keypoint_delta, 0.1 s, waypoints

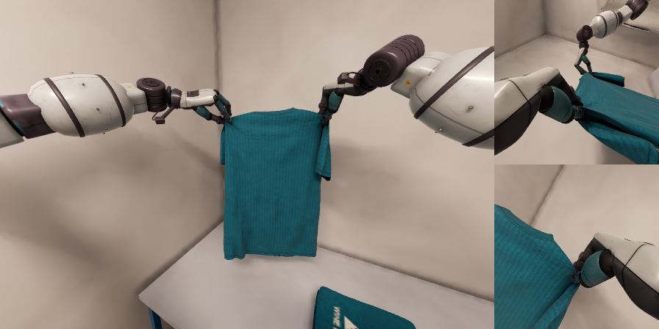R 285 -16 640, -6 82 56, -9 -57 82, 0, tips 21 48 154, 30 63 155, 4 59 153. L -81 -11 657, 59 57 57, -79 56 26, 0, tips 24 -48 154, 31 -67 156, 6 -60 153. Base. Head 17 14. Camera 785, 0 25 97, 100 0 0

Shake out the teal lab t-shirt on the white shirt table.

R500480489500500498500500498t505538482i499474488m503491495 L499480488500500500500500500t502463483i497529486m501508495
